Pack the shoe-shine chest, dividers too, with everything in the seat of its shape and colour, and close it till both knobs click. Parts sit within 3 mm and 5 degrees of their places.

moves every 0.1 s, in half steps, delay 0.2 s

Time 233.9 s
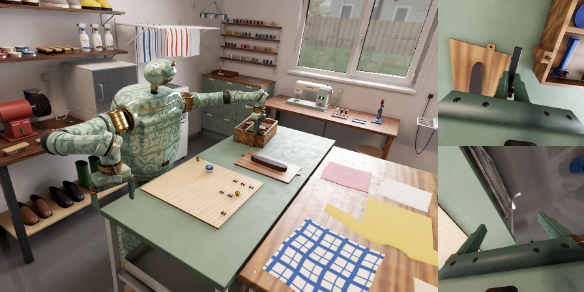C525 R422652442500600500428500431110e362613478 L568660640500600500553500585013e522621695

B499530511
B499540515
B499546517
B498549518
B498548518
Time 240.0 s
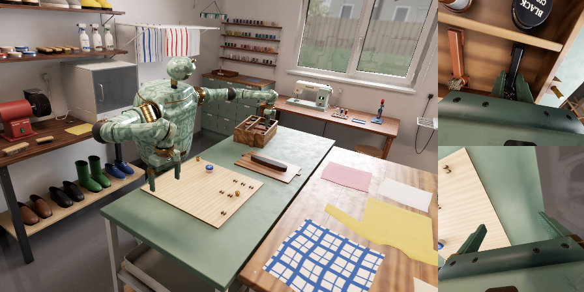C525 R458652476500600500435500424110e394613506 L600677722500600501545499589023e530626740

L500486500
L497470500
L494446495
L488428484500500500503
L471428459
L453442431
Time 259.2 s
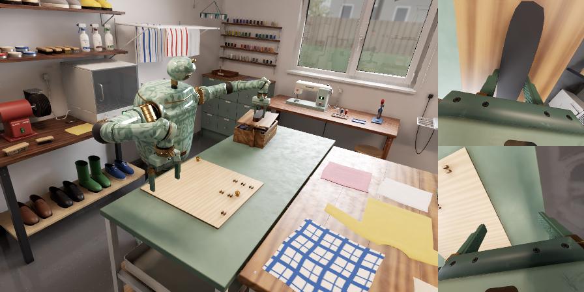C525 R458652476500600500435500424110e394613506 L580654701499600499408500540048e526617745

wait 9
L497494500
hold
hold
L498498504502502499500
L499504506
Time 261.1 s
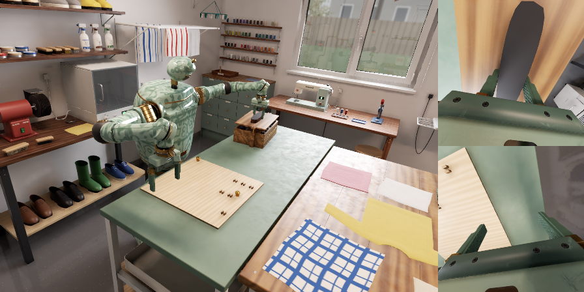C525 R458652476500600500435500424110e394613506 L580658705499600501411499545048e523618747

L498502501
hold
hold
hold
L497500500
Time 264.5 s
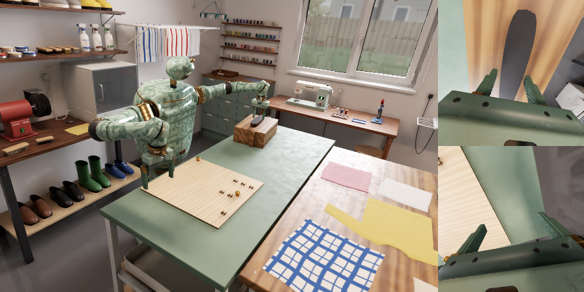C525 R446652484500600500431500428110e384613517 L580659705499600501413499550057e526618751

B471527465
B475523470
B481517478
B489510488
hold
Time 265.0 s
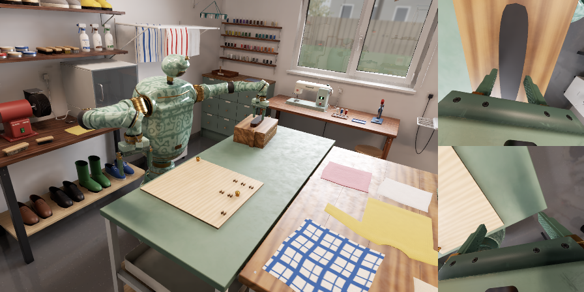C525 R423652500500600500423500436110e366613538 L580659705500600501419499559057e531618756

hold
hold
hold
hold
hold
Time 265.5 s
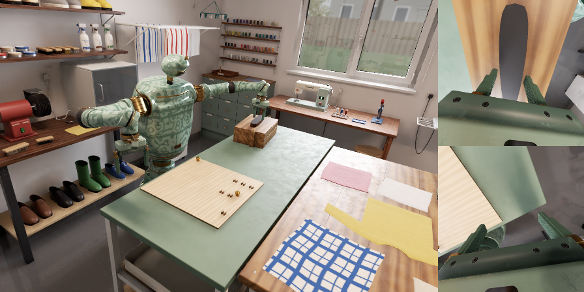C525 R420652502500600500422500437110e363613543 L580659705500600501420499560057e532618757

L499498498
L496486498
L493476493
L472474471500498500500
L450478447500498500497
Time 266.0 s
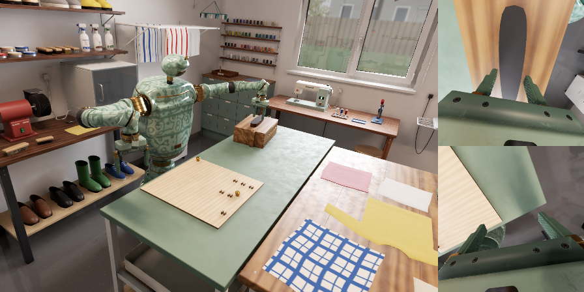C525 R421652502500600500423500437110e363613543 L580657705500600501420499560057e532618757

L432492426500496500500
L420510412
L415518409500496503500
L415520409500494503500
L414520407
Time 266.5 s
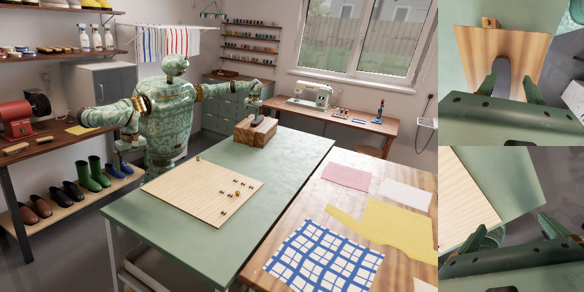C525 R421652502500600500422500437110e363613543 L564655687500600501418500558054e536617753

L412520405498496501496
L412520405498494501500e535484421
L412518405
L414518407498496501500
L414520407498496501497
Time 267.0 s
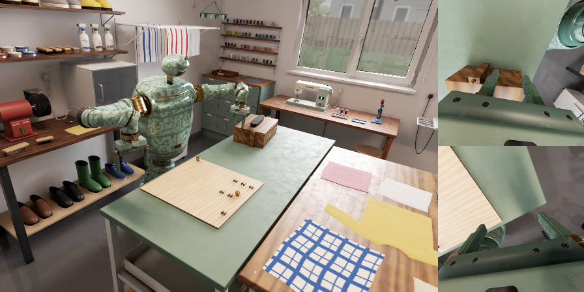C525 R421652502500600500423500437110e363613543 L541660661500600502415499553050e545614735

L414520407498496501500
L412518405497494502500
L414518407
L414520407498496501497
L414520407498494501500e471504378
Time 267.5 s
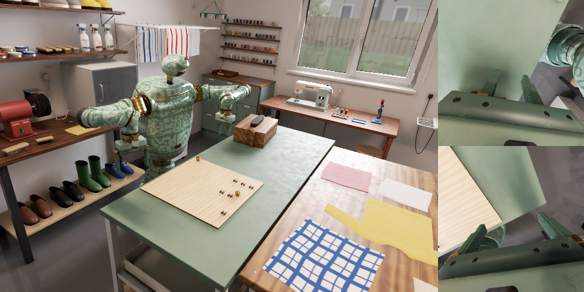C525 R421652502500600500423500437110e363613543 L515666633500600501413499550047e549610697

L415518406e461514380
L414518407497496500500
L416520407497496500500
L425526419497496502500
L440534437497496502497
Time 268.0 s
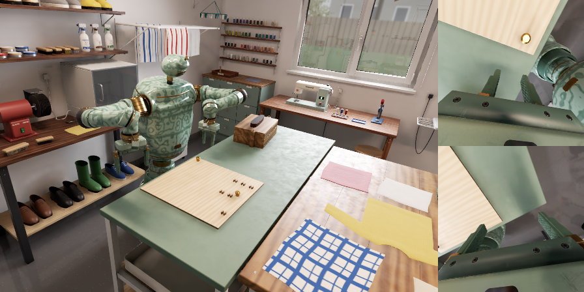C525 R421652502500600500423500437110e363614543 L494671611501600501411500546044e540611670

L465534461
L484530482
hold
L499506498
hold
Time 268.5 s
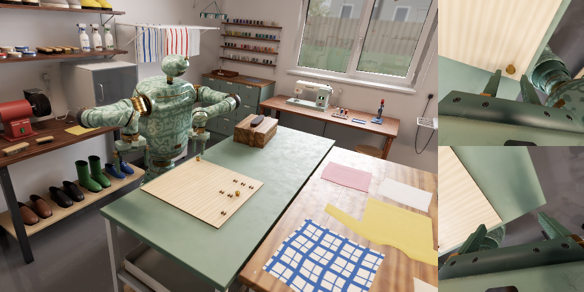C525 R421652502500600500423500437110e363614543 L483679599500600500410500544041e530617654

hold
hold
L501508502
L501518502
L501528502
L501534502
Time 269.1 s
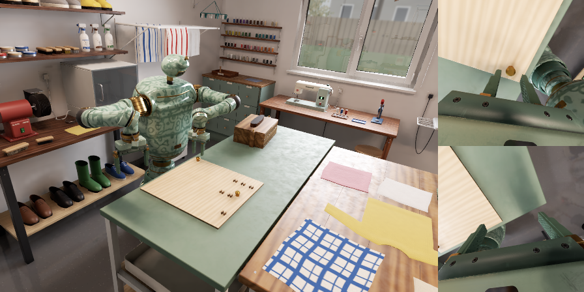C525 R421652502500600500422500437110e363614543 L483680599500600500410500544041e530618654

L501530502
L500518500
L500508500
hold
hold
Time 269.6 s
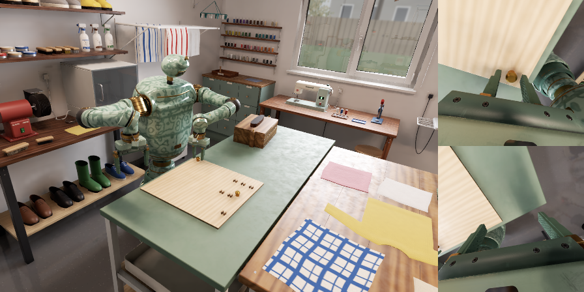C525 R421652502500600500423500437110e363614543 L484688599500600500410500544041e530623654

L498500501500500500473
hold
hold
L501498502
hold
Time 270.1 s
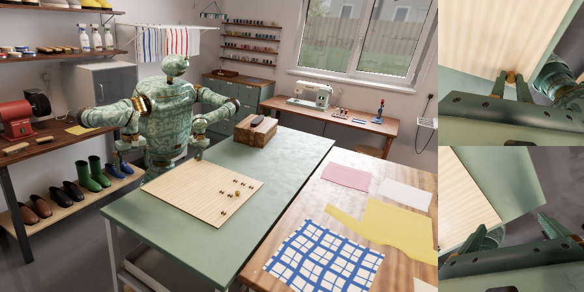C525 R421652502500600500423500437110e363614543 L483688599500600500410500544022e530623654

hold
hold
L498486501
L500468503
L503442505e505466507
L508420511
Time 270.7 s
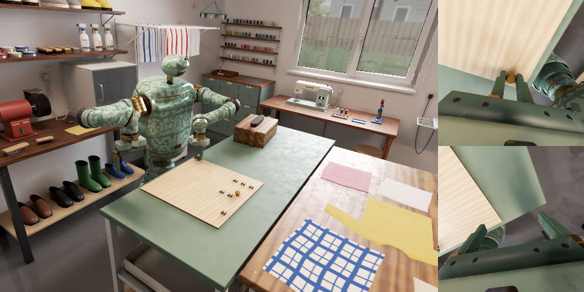C525 R421652502500600500423500437110e363614543 L484687599500600500410500544022e530622654

L519412526
L531410539
L548418557
L562432573
L575450587
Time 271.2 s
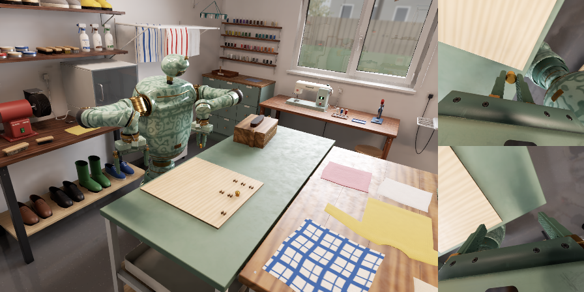C525 R421652502500600500423500437110e363613543 L489664605500600499410500544022e536605665

L582468597e547490614
L583484598e542506620
L584492597e533512624
L584496597e521514625
L585498599e510520623
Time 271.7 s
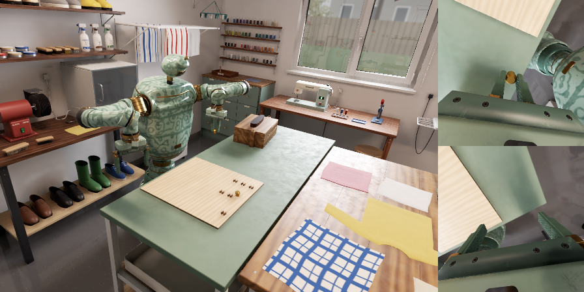C525 R421652502500600500423500437110e363613543 L508654627499600499410500544022e546602689

L584498600e500526623
L584498600e489524621
L587498600
L585498599
L584498597
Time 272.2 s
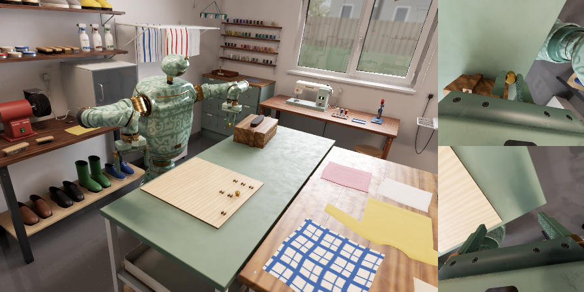C525 R421652502500600500423500437110e363613543 L531653653499600499410499544022e548608724

L584498597
L585498599
L587498600500500497500
L584498600
L587498600
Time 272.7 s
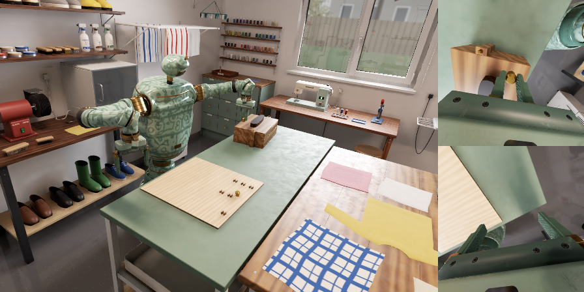C525 R421652502500600500423500437110e363613543 L554653679499600500410499544022e538614748

L587498600
L587498600
L585498599
L585498599
L585498599
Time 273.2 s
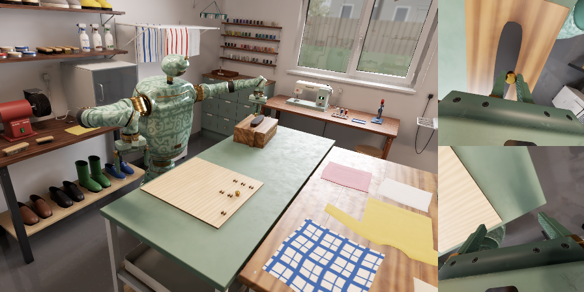C525 R421652502500600500423500437110e363613543 L577652706499600499411499545022e531617758

L584498600
L576506588
L561516572
L538522546
L519524523
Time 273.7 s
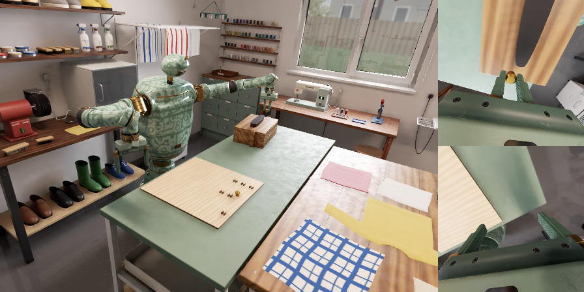C525 R421652502500600500423500437110e363613543 L599652731498600499410499545022e534617755

L506516508
hold
hold
hold
hold
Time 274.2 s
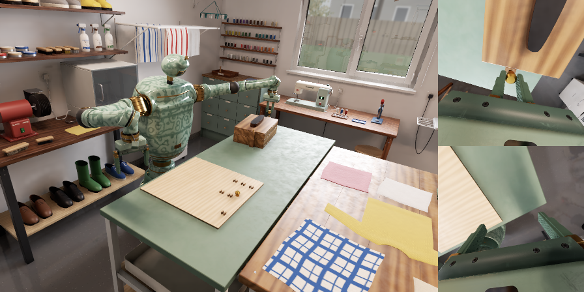C525 R421652502500600500423500437110e363613543 L605656737500600500410500544022e536618753

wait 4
L502502506
L505508511503500500500
L503514508
L501516502
L498512501
L498508501
L500506500
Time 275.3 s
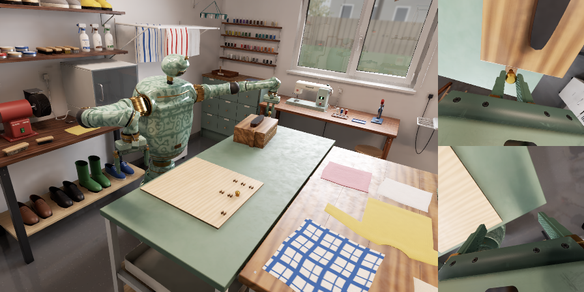C525 R421652502500600500423500437110e363613543 L605660739499600501410499544022e536619753

L500506500
L500504500
hold
hold
L498504501
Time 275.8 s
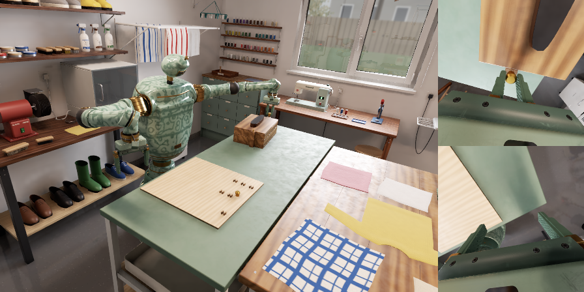C525 R421652502500600500423500437110e363613543 L605661739499600501410499544022e536619753

L498510501
L500514500
L500514500
L500514500
L500516500
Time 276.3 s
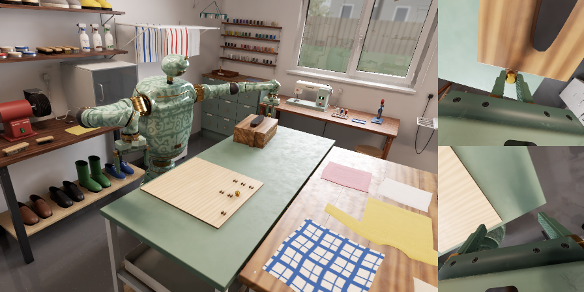C525 R420652502500600500423500437110e363613543 L605663739500600501410499544022e535620753

L500516500
hold
hold
L500504500
L498496501
L500494500
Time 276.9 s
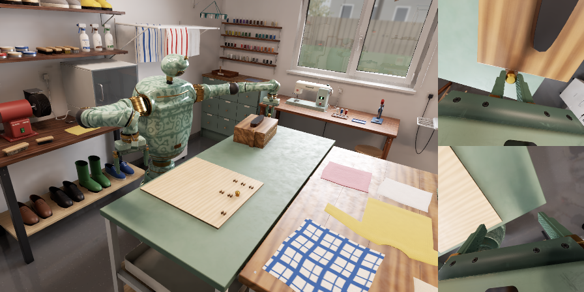C525 R420652502500600500423500437110e363613543 L605663739500600501410499544022e535620753

hold
hold
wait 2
L498494501500500500511
hold
hold
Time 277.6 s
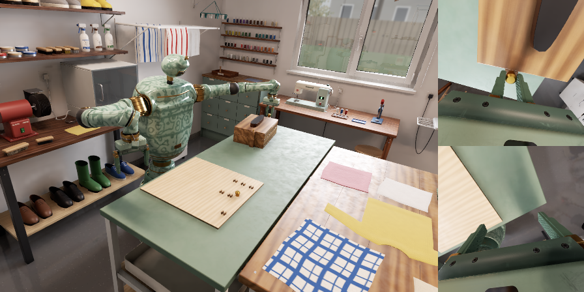C525 R421652502500600500423500437110e363613543 L605663739499600501410499544022e535620753

L500498500
hold
hold
hold
L500492500
L500486500
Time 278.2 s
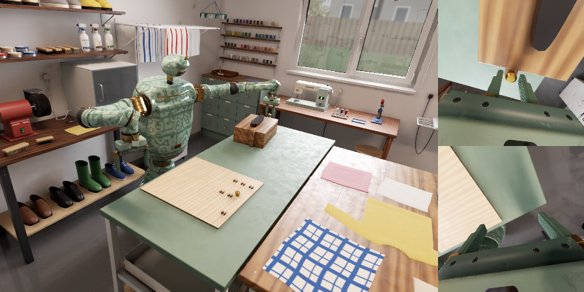C525 R421652502500600500422500437110e363613543 L605663739499600501410499544033e536620753

L498484501e501486502
L498484501e499490498
hold
hold
hold
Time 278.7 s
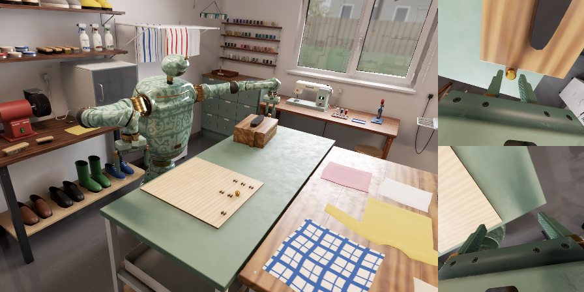C525 R421652502500600500423500437110e363613543 L605659739500600501410499544033e536618753

hold
hold
B500499500
B501497500
B501495500
L499498498 B502493500
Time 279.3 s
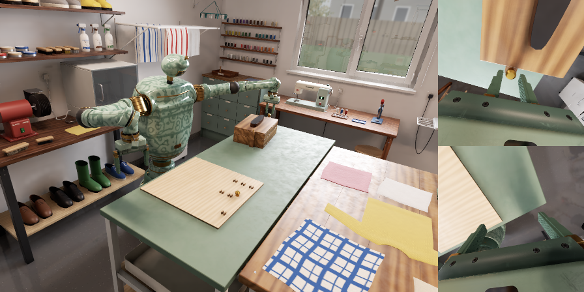C525 R420652502500600500423500437110e363613542 L605659739499600501410499544033e536618752

B503492500
B503492500
B502491500
B502491500
B502492500
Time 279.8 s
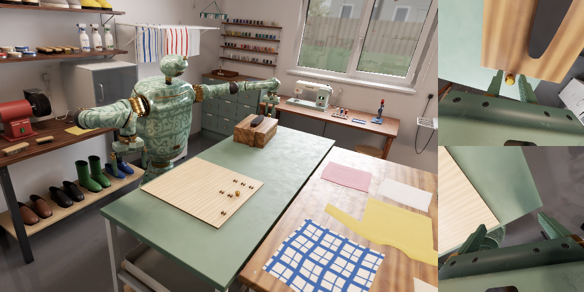C525 R419652498500600500423500437110e361613539 L604659735499600501410499544033e534618749

B502493499
B502494500
hold
hold
B500499499
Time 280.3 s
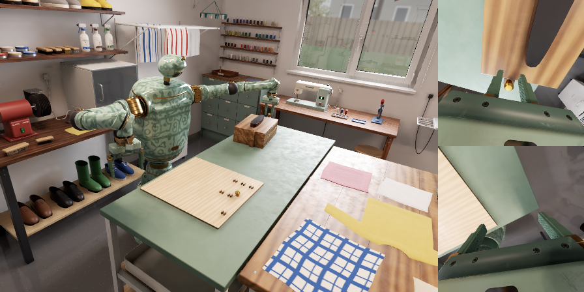C525 R417652494500600500423500437110e360613535 L602659731499600501410499544033e533618745

hold
hold
B501499500
B501498500
hold
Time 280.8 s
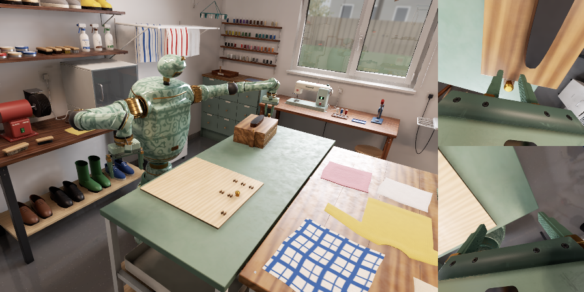C525 R417652494500600500422500437110e359613534 L602659730499600501410499545033e533618744

B500498500
B501497500
B501497500
B501497500
B501497500
